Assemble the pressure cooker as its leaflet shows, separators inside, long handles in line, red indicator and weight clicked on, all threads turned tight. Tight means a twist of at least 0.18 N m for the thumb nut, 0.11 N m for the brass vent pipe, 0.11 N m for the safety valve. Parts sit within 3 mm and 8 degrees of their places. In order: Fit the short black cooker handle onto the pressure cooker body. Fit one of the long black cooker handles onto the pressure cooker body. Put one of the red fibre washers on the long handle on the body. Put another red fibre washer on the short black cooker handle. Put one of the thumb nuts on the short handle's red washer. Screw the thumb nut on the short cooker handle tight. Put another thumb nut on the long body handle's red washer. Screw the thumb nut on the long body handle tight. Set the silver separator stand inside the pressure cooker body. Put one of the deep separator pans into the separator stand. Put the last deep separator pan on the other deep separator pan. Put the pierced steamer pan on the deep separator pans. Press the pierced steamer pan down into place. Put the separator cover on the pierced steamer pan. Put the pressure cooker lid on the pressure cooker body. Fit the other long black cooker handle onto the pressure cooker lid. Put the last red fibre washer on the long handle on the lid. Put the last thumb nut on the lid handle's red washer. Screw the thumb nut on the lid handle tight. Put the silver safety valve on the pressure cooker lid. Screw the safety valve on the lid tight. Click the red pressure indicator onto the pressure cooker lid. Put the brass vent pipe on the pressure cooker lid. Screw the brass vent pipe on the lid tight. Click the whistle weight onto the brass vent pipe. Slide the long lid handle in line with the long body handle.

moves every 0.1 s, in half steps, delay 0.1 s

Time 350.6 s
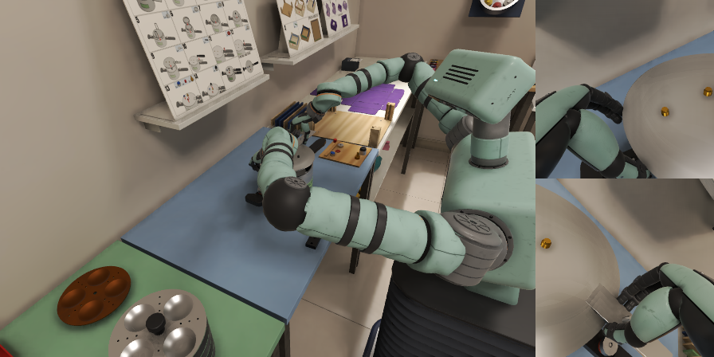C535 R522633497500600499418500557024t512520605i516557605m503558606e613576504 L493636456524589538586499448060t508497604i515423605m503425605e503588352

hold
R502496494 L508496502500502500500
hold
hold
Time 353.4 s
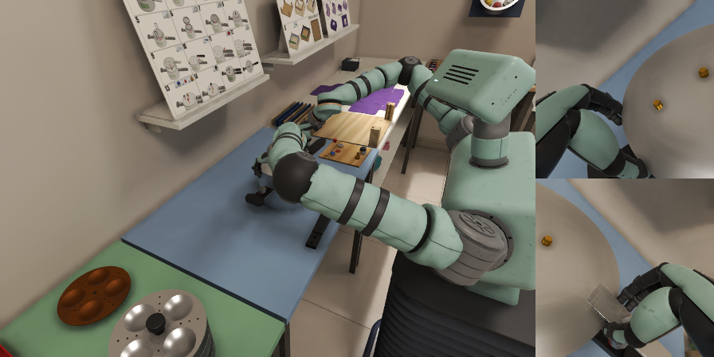C535 R522640497500600499419500559024t513520604i517557605m502557605e612579505 L492642456508599513584501446058t510497604i516424605m503428606e507583364

Rt500506499i500496499m500498499
Rt499500500i500501500m500501500 Li501500500
Rt499499500i500502500m499501500
Rt500499500i500502500m500502500 Lt502498500i501504500m500503500
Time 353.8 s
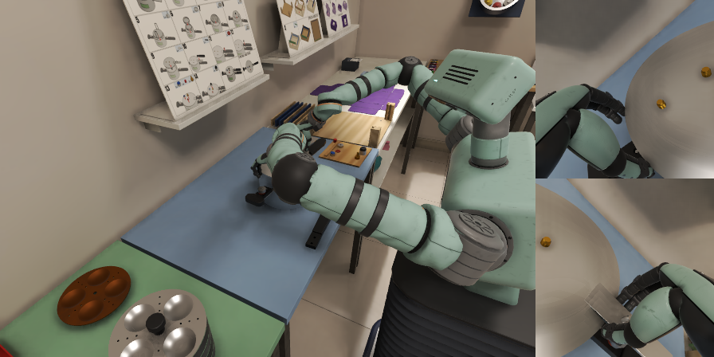C535 R522640497500600499419500559028t513518605i517559605m502559605e612579506 L492643456508599513584500446060t511497604i517424605m503425605e507583364

Rt500498500i500502500m500503500
Rt500495500i500506500m500506500
Rt500491500i500511500m500509500
Rt500493500i501512500m501507500
Ri501507500
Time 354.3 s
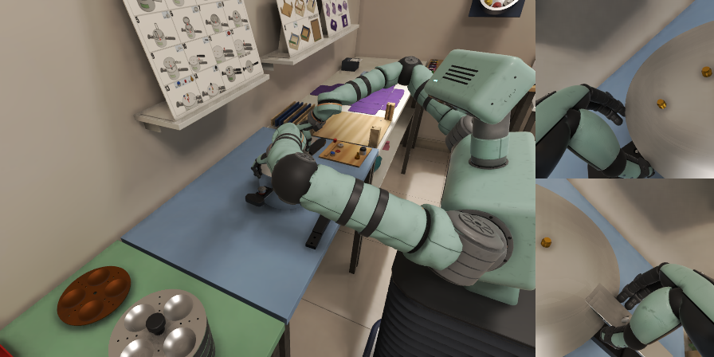C535 R522640497500600499419500559041t513512605i517566605m502566605e612579505 L492643456508599513584500446057t511497604i517425605m503428605e507583364

Rt500499500i501501500
hold
Ri500498500
L502494494
R502494499 L499494489
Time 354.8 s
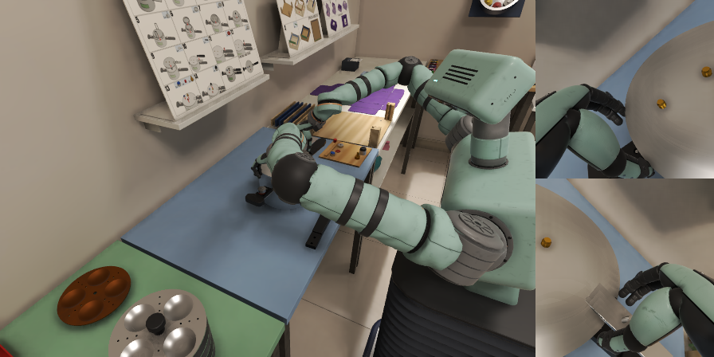C535 R522640497500600499419500559046t512510605i518569605m503568605e612579506 L492642456508599513584500446057t512496604i517425605m503428605e507583363

R502488499 L496488491
R503480497 L496480491t500501500i500499500m500496500
R503470497 L498470493i500497500
R501462498 L499460496
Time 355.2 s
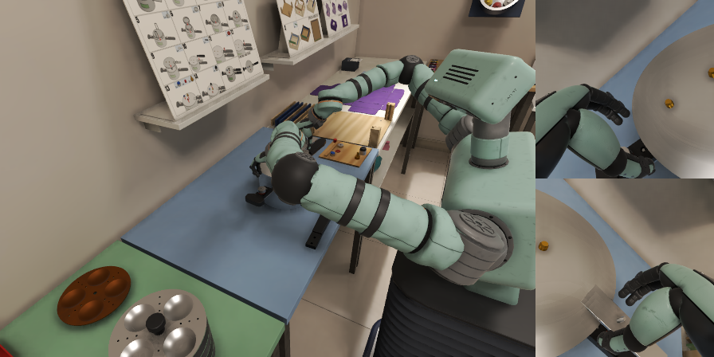C535 R523636497500600499419500559046t512510605i518569605m503568605e613578505 L491639454508599513584500446057t513496604i518426605m503426605e507581362

R501456498 L501454496
R503456497 L503456497
R502470499 L501470498
hold
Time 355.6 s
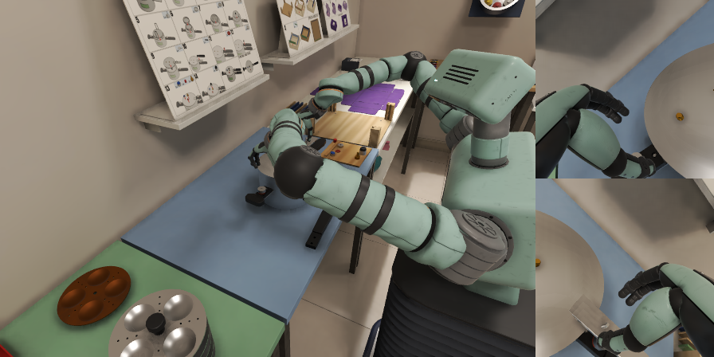C535 R523628497500600499419500559046t512510605i518569605m503568605e614575504 L491631454508599513584501446059t513496604i518425605m503424605e509577361

hold
R501498498
L501498496
L498496483
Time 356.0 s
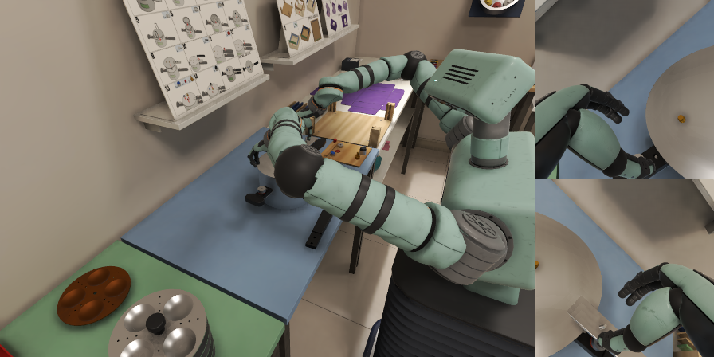C535 R523628498500600499419500559046t512510605i518569605m503568605e614575504 L491631454508599513584500446059t513496604i518425605m503424605e509577361

L493496467499496502500
L482494443498492501500
L474492420496488501500
L472490407496486501500
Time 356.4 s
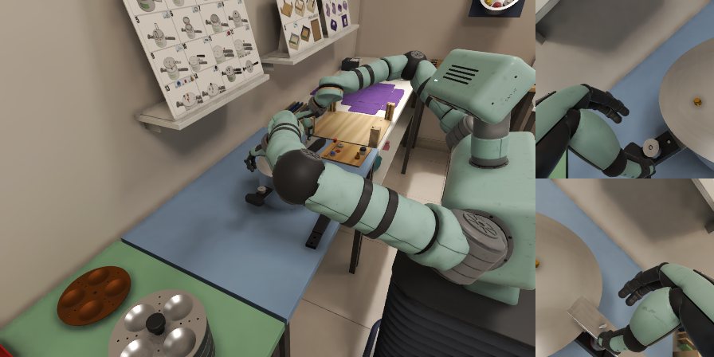C535 R523628498500600499419500559046t512510605i518569605m503568605e614575504 L487630442506599512587501451059t513496604i518425605m503424605e507575351

L470488405495486503500
L468486404493486502500
L468484404494486500500
L470484405494486500500
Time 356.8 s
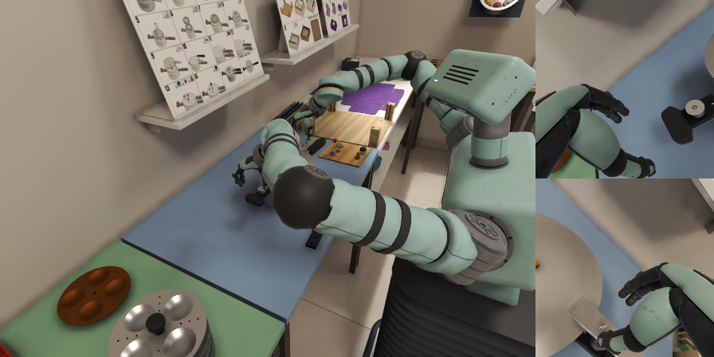C535 R523628497500600499419500559046t512510605i518569605m503568605e614575504 L480628422504599510592501461059t513496604i518425605m503424605e508573333

L468484404493486502500
L468482404493486502500
L468482404494486500500
L468482404494486500500
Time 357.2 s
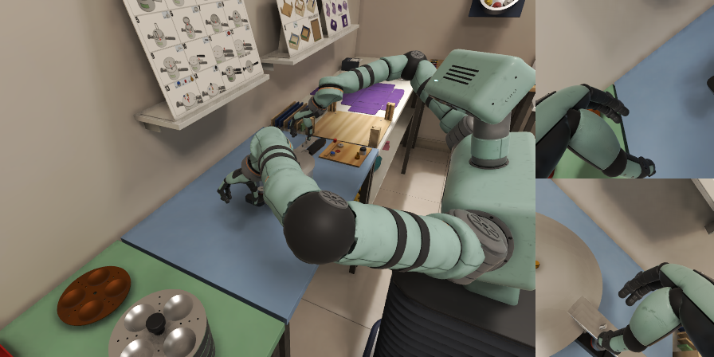C535 R523628497500600499419500559046t512510605i518569605m503568605e614575504 L473625400501600506596500471059t513496604i518425605m503424605e512573317

L470484405494486500500
L470486405494486500500
L468486404493486502500
L471488411495486503500
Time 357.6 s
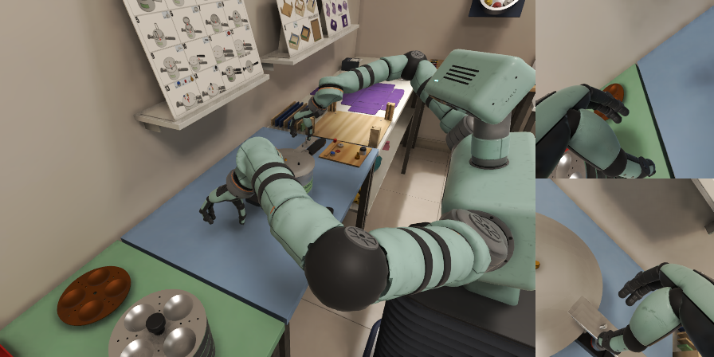C535 R523628497500600499419500559046t512510605i518569605m503568605e614575504 L465622379500600503598500481059t512496604i518425605m503424605e517576303

L474492420496488501500
L482494443496492501500
L491496466496494501500
L496496484
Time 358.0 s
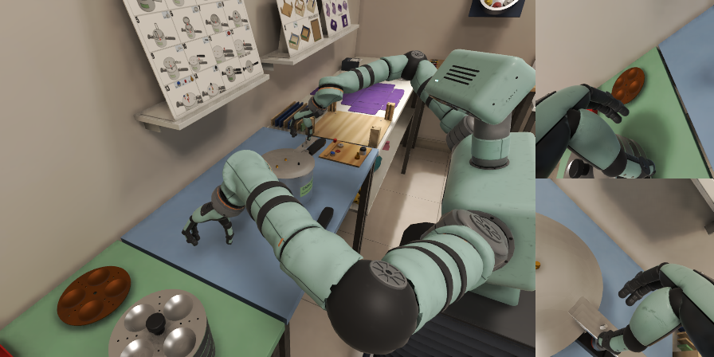C535 R522628497500600500419500559046t512510605i518569605m503568605e614575504 L461622366500600500599500487059t512496604i518425605m503424605e521579297

L501496496
hold
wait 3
L503496503
L505496504
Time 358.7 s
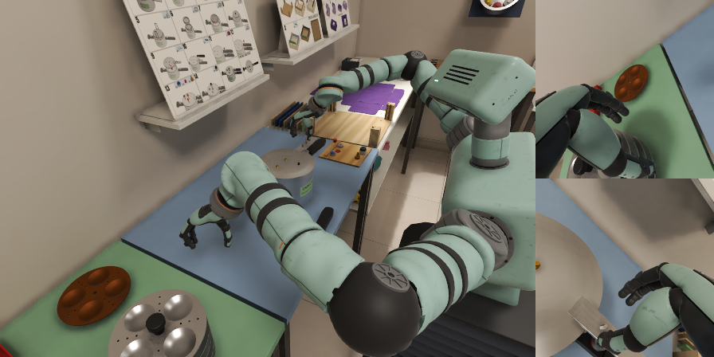C535 R522628497500600500419500559046t512510605i518569605m503568605e614575504 L461622365500600500599500488059t512496604i518425605m503424605e521579297

hold
hold
hold
R504496485t500496500i500504500m500504500
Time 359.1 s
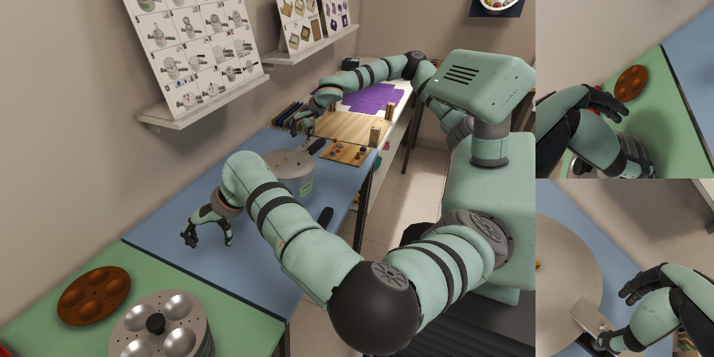C535 R522628497500600500419500559046t512510605i518569605m503568605e614575504 L461622366500600500599500488059t512496604i518425605m503424605e521579297

R508496465500498500500
R513492439500496500500m500504500
R515488415500496500500
R516488403500496500500
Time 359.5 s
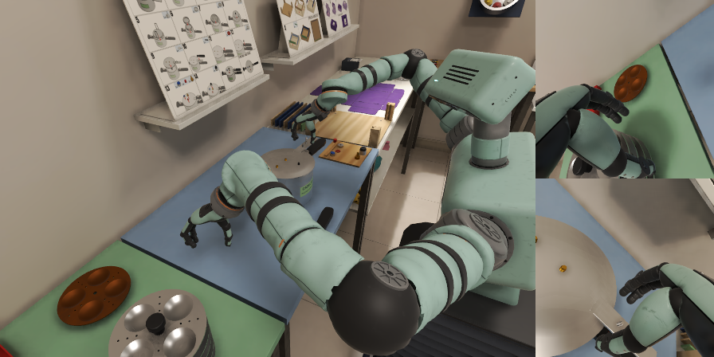C535 R524627484500600500418500557053t512506605i518573605m503572605e612572502 L461622366500600500599500488059t512496604i518425605m503424605e521579297

R517488399500496500500
R518494397500496500500
R518500397498494499500
R517510399498494499500
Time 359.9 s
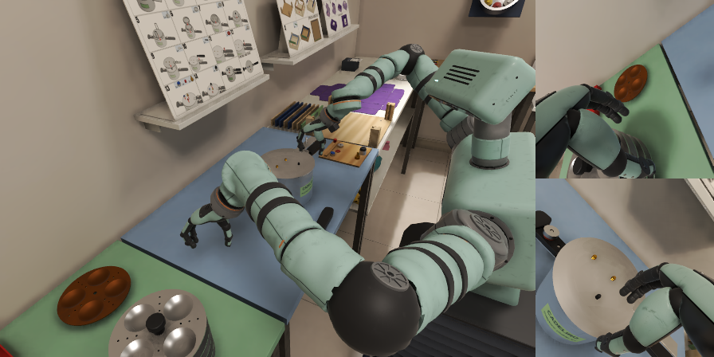C535 R528627459499600500416499554054t512506605i518573605m503573605e605567496 L461622366500600500599500488059t512496604i518425605m503424605e521579297

R516522403500496500500
R517538409500496500500
R515554417498494499500
R513570431498494499500
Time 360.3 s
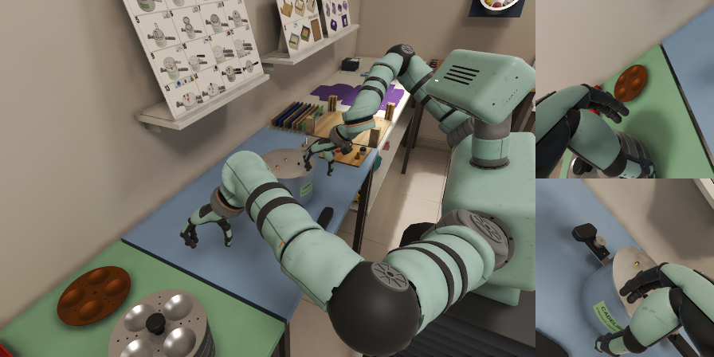C535 R531635441499600500414499551054t512506605i518573605m503573605e593567487 L461622366500600500599500488059t512496604i518425605m503424605e521579297

R510580447500494500500
R509582461
R507580473498496499500
R506558485
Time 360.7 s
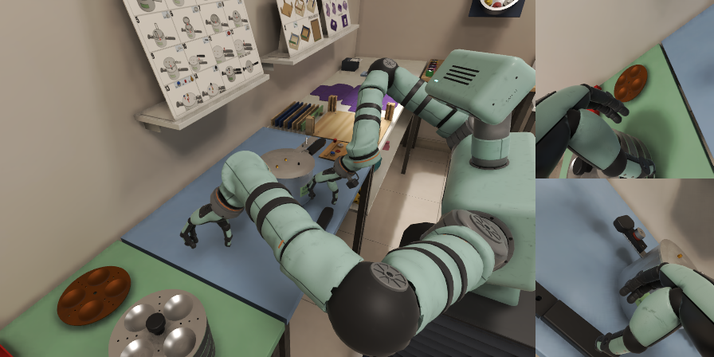C535 R532654431500600500413500549054t512506605i518573605m503573605e581576481 L461622366500600500599500488059t512496604i518425605m503424605e521579297

R504534493499498502500
R502514499
R504502501
hold
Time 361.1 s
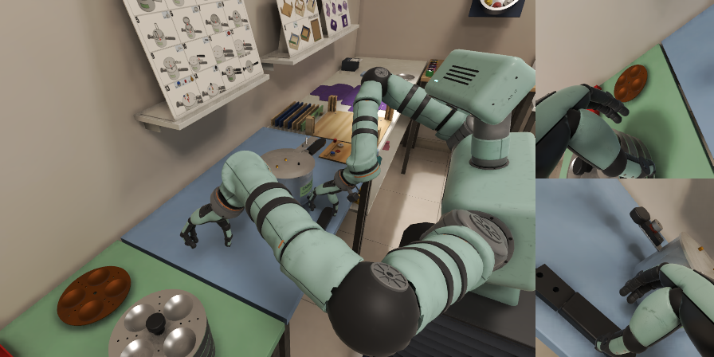C535 R533659430499600500412499548054t512506605i518573605m503573605e578579480 L461622366500600500599500488059t512496604i518425605m503424605e521579297

hold
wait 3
R503496503
hold
hold
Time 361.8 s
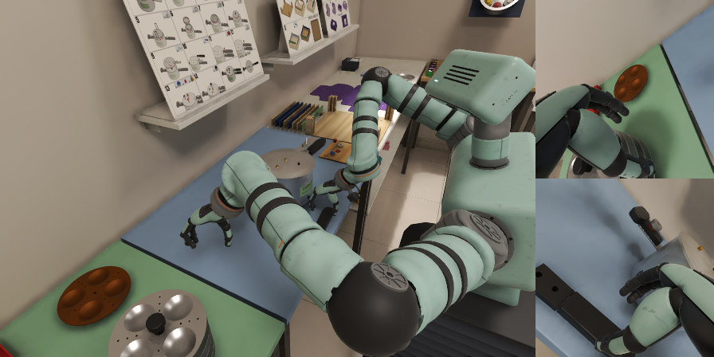C535 R533659431499600500412499548054t512506605i518573605m503573605e579579480 L461622366500600500599500488059t512496604i518425605m503424605e521579297

hold
R500518500
R500538500501498498500
R500544500
R500542500500498500500
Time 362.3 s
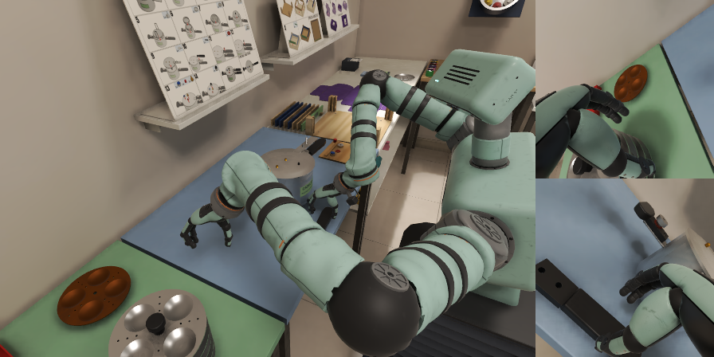C535 R532665431500600500412500547054t512506605i518573605m503573605e576583479 L461622366500600500599500488059t512496604i518425605m503424605e521579297

R500530500
R502516501
R504510499
R504510501
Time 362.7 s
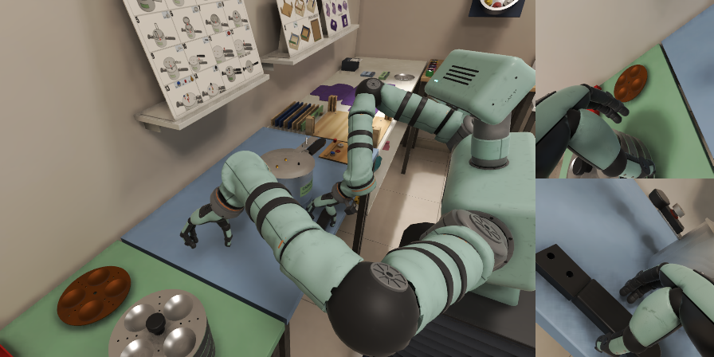C535 R532671431500600500411500546054t512506605i518573605m503573605e574587479 L461622366500600500599500488059t512496604i518425605m503424605e521579297

R502506501
hold
hold
Rt500502500i500498500m500497500
